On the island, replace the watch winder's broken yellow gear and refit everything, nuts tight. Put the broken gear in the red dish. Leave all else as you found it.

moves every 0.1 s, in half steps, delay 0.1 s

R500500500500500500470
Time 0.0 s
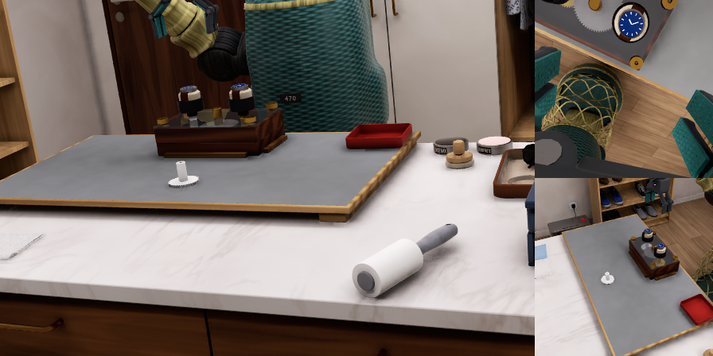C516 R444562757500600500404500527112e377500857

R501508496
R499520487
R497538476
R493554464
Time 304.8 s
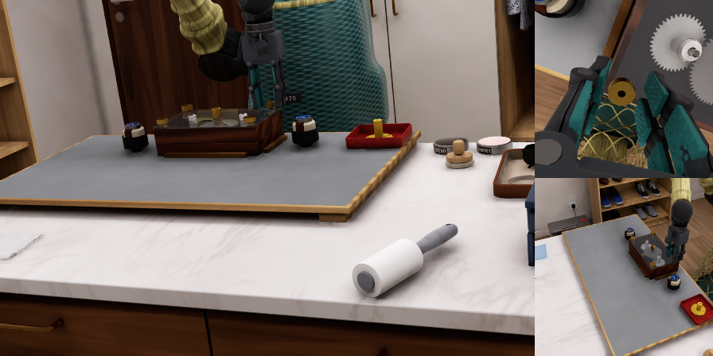C516 R486600739500600500401500511036e413498823

R500502500500386500500
R500500500500388500500e441556470
R502500501502388501500
R500502500502388501500e454556471
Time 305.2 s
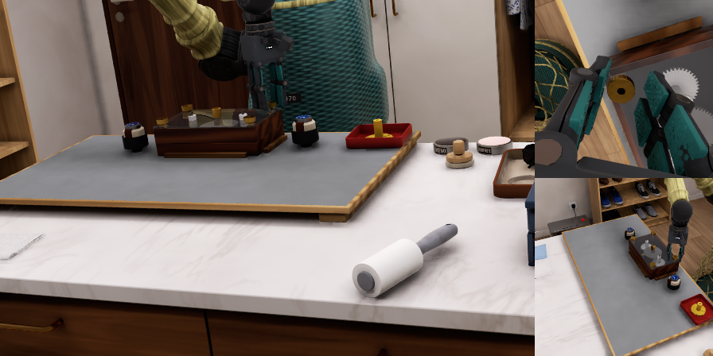C516 R486600739500600500428500431036e400510817

R502500501500390500500
R500500500500392500500e464554475
R502500501502392501500
R503502499502392501500e471552475
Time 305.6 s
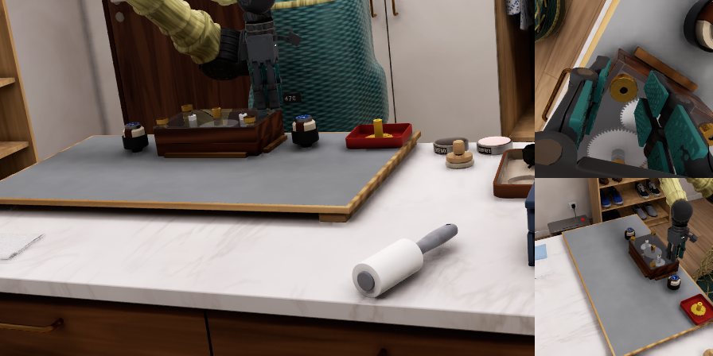C516 R486600739500600500504500400036e392522811

R503500499500392500500
R500500500500392500500e476548479
R499500502500392500500
R500502500502394501500e482546480
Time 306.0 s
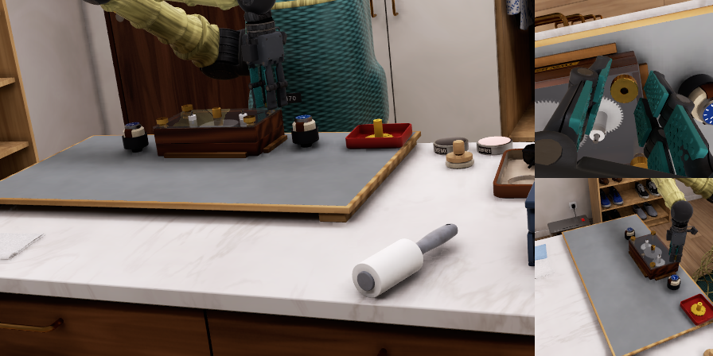C516 R486600739500600500576500435036e387532807

R502500501502396501500
R503500499500396500500e487542484
R502500501500396500500
R500500500500396500500e490542483
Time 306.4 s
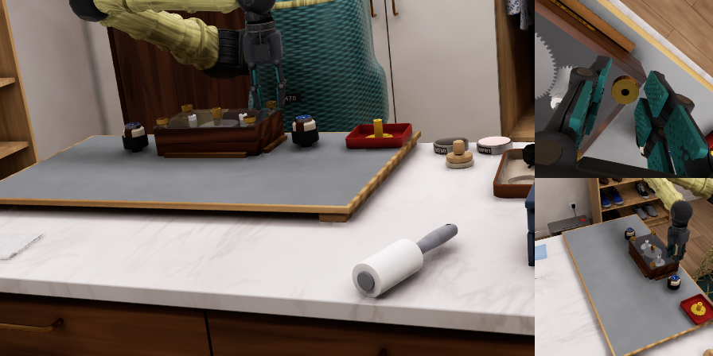C516 R486600739500600500599500510036e384541803

R500500500500396500500
R500502500500402500476e493538486
R502500501502438501500
R503500499500476500500
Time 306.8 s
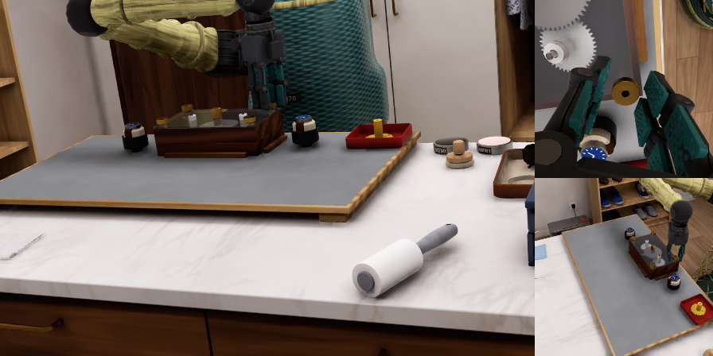C516 R486600739500600500567500574033e383549800

R500500500500496500500
R500500500500506500500
R500500500500542500500e502488504
R500500500500582500500
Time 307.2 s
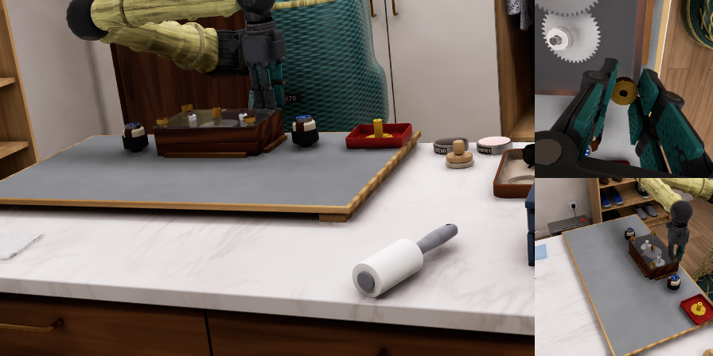C516 R486600739500600500567500574023e383548800

R500500500500600500500e508464513
R500500500500604500500
R498500499500604500500e512460515
R498500499500604500500
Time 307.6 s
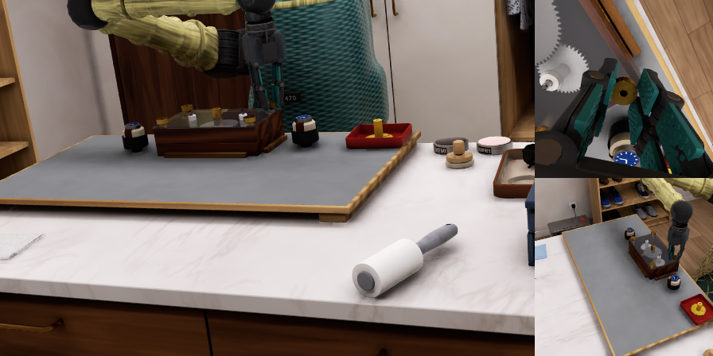C516 R486600739500600500600500508023e385539803

R498500499500606500500e513460516
R498500499500608500500
R498500499500608500500e518456520
R498500499499608502500
